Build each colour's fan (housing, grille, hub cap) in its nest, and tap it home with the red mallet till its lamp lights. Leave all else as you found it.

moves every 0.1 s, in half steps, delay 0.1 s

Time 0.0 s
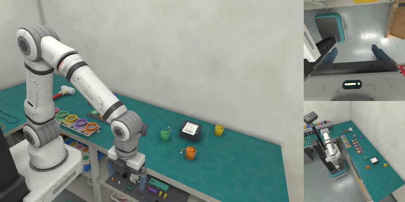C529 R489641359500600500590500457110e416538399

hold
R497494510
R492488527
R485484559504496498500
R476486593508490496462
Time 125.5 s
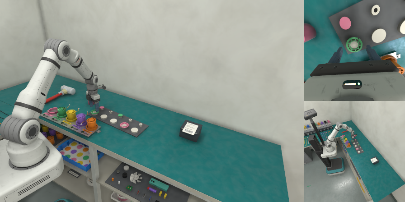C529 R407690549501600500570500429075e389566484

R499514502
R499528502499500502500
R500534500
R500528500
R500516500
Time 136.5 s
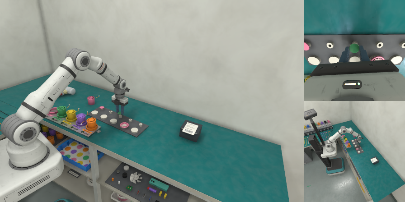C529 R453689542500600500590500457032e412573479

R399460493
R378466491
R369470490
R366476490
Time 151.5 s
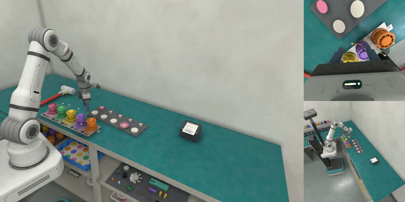C529 R407679528499600500546501411073e387552467

R629518471500502497500
R630518469500504497500
R630518469
R630522469
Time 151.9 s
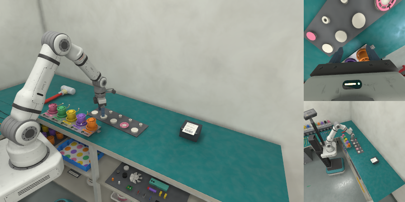C529 R430682522500600500545500411073e397554466

R629524471498502499500
R623524471
R612524473501502498500
R586522480
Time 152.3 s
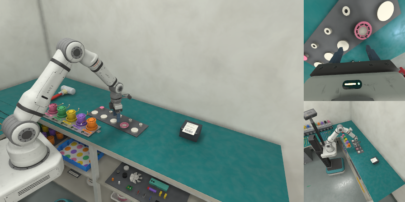C529 R456687516499600500544500410073e412561466

R558518487
R528510494
hold
hold
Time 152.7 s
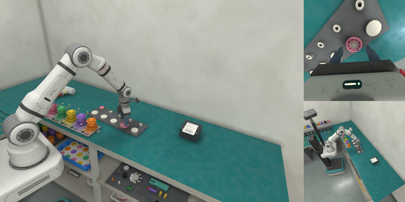C529 R467690513500600500543500410073e420566465

R499498502
hold
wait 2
R499516502
R500530503
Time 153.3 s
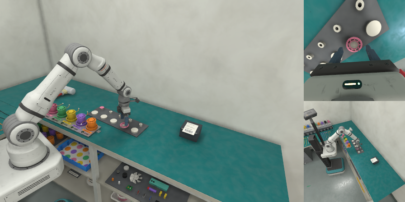C529 R467690513500600500543500410073e420566466

R500536503499500502500
R502530501
R500518500
hold
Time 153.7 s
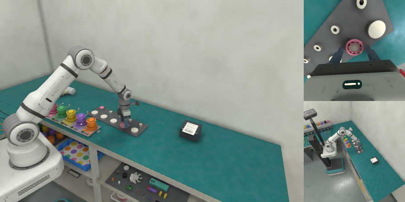C529 R467696514499600500543500410073e422569468

hold
R498498499500500500460
R500498500500500500460
R500500500500500500460
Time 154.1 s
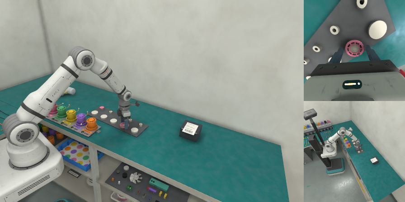C529 R467697514500600500543500410066e422570468

R500500500500500500460
R500500500500500500490
R500500500500500500490
R500500500500500500490
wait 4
R496484499
R488466503500496500500
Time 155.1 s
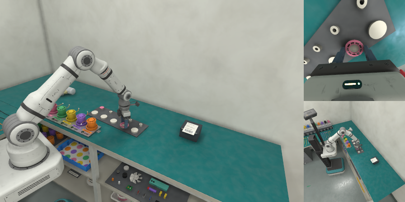C529 R467697514500600500543500410059e422570468

R458452508500482500500
R427450517500464500500
R396454523500450500500
R380460528500444500500
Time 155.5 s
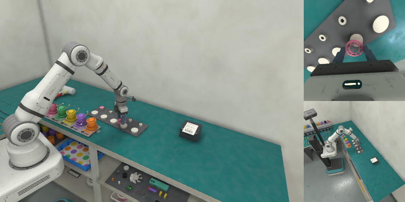C529 R456688516500600500558500419059e412561466

R373470531500440500500
R372474532500440500500
R370480531499440502500
R368482530499440502500
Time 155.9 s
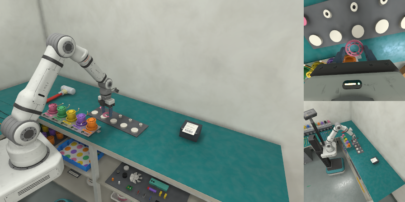C529 R433682522501600500584499445059e400555466

R368486530499440502500
R370486531502440501500
R369488532500440503500
R369490532499440502500
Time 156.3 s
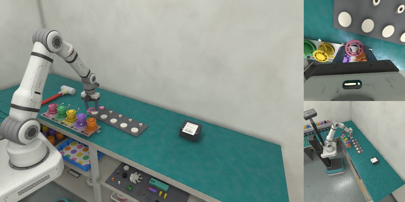C529 R406679528501600500599499485059e386552467

R369494532500440500500
R369496532502440501500
R369496532500440503500
R369498532499440502500
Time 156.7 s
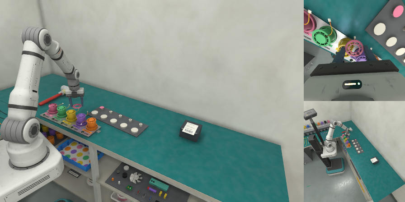C529 R376677535501600500594499533059e370552470

R369502532500440500500
R370506531502442501500
R377510531500444503500
R390514528499450502500
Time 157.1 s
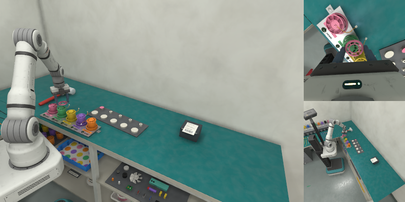C529 R348678542501600500572499569059e358556475

R417518522500466500500
R447520512502482501500
R478514506
hold
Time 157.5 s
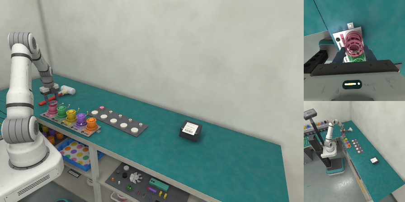C529 R334681545501600500556499583059e352560478

hold
R501500498
hold
R500500500
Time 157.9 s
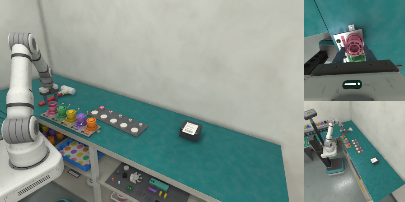C529 R333682545500600500555500583059e351560478

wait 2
R503510500
R503518500500498500500
R503522500
R500518500
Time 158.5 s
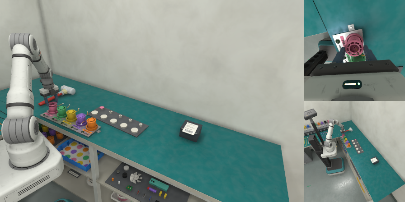C529 R333684546500600500555500584059e351561479

R500516500
R500522500
hold
R500520500
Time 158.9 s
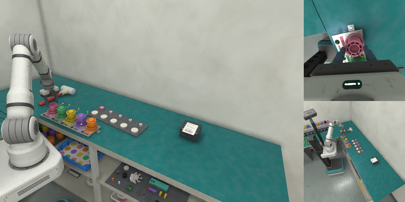C529 R333686546500600501554499584059e351562480

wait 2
R501510498
R501502498
R501500498
R500500500498502499516
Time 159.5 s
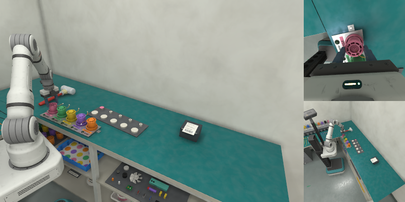C529 R333686546500600500555500584058e351562480

hold
hold
hold
hold
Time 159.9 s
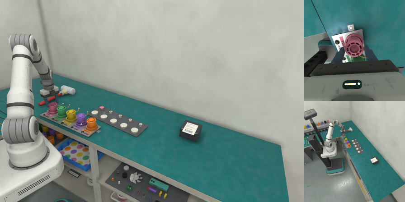C529 R333686546501600500555500583067e351562480

hold
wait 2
R501484498
R506470499
R526466505500504500500
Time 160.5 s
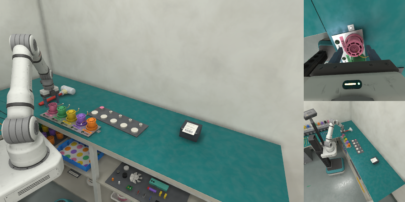C529 R333684546501600500555500583074e351561479

R551472512500512500471
R584480519499520502500
R607486525502526501500
R619492529502528501500
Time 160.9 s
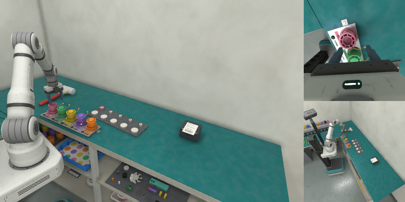C529 R346679548500600499563500578066e360559478

R624498530500530500500
R626504529498530499500
R626510529500530500500
R625512528501530498500
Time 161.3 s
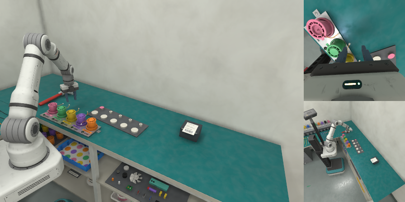C529 R372678555499600500578501563045e372562482

R625514528501530498500
R623518527500530500500
R622524529500530500500
R612528526501528498500
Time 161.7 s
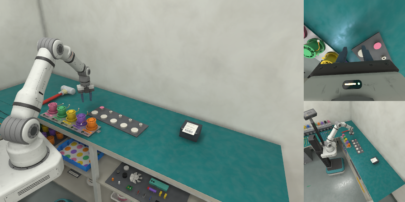C529 R394681560499600500588501547045e382567486

R597532522501524498500
R568532517501518498500
R540530511500510500500
R516518505
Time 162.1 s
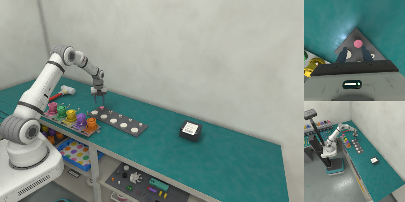C529 R414688564499600500595501531045e393575491

hold
hold
hold
hold
hold
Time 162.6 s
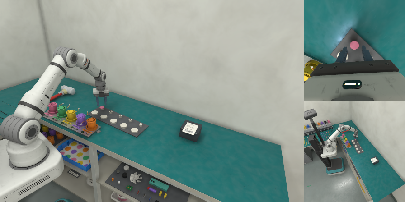C529 R417690565499600500596501529045e394577492

R498512499500502497500
R498526499
R498532499
R501524498
R501514498
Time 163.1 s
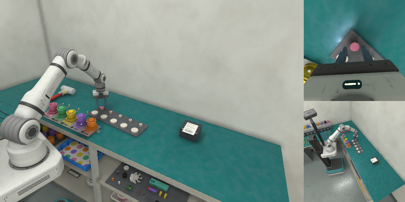C529 R416695565500600500596500528045e394580493

hold
hold
R500498500500500500460
R500498500500500500460
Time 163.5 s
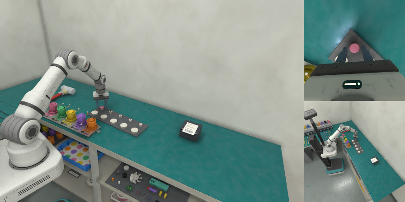C529 R417696565500600500596500528045e394580494

R500500500500500500460
R500500500500500500466
hold
hold
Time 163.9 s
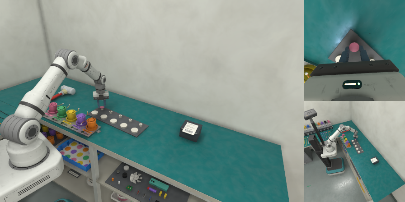C529 R417696565500600500596500528032e394580494

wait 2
R500482500
R498466499
R485454496
R466454492
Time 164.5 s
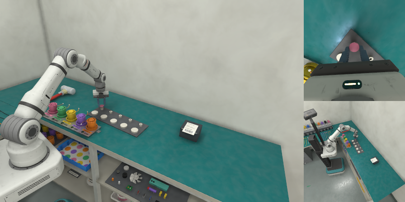C529 R416691564500600500596500528032e393577492

R434454484
R406456478
R385462472
R376468470
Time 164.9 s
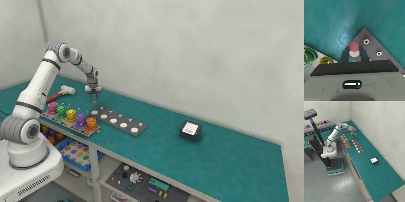C529 R398682560501600500596499528032e383567486

R372474469
R371478471
R369482470
R370484468
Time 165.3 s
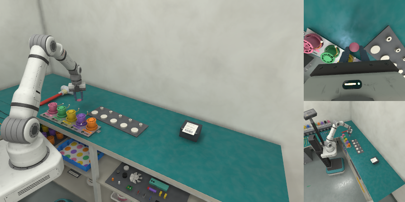C529 R375677555501600500596499528032e373562482

R370488468
R372492469
R380500473
R393508475
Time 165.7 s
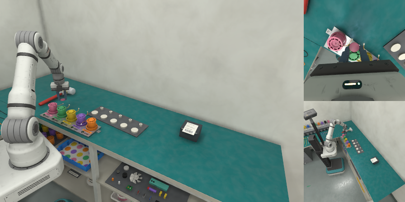C529 R345675548501600500596499528032e358558476

R422516483
R453522489
R480516497
hold
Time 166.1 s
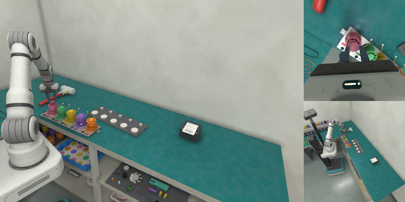C529 R334679545501600500596500528032e352559477

hold
R501498498
hold
R500500500
hold
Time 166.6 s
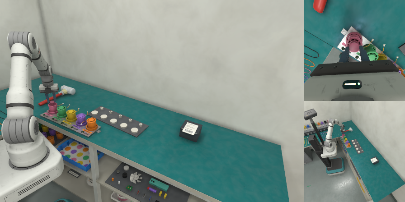C529 R334679545500600500596500528032e352559477

hold
R501512498
R501522496
R501526496
R500520497
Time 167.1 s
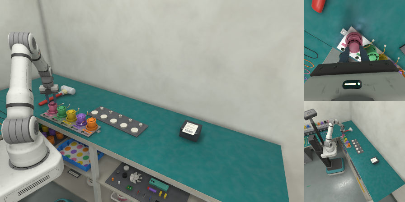C529 R334682545500600500596500528032e352560478

hold
hold
hold
R500504500500500500513
hold
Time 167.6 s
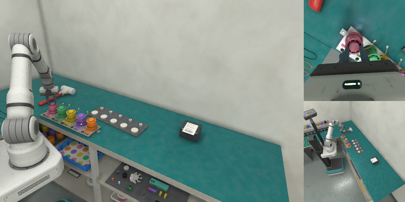C529 R334684545500600500596500528032e351561479

hold
hold
hold
hold
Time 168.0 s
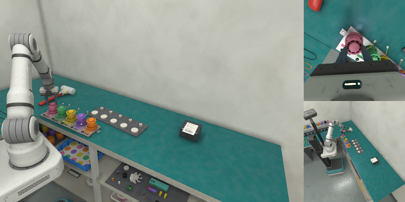C529 R334684545500600500596500528045e351561479

hold
hold
R500490503
R498484506500500500469
R499486504
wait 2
